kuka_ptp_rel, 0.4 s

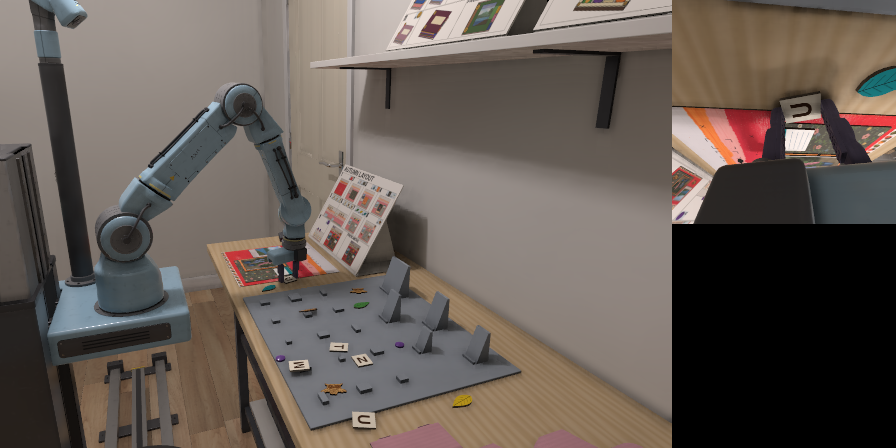R joints -6 40 2 120 4 24 66, 491 72 15, -1 8 -100, -96 -28 -1, 37. Torso joints 500. Base. Camera 114 -1167 541, 37 89 -28, 93 -38 0

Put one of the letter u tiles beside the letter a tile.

PTP_REL {A1 -0.69, A2 -2.47, A3 0.11, A4 -0.83, A5 -2.18, A6 3.71, A7 1.70}
GRIP(27.0)
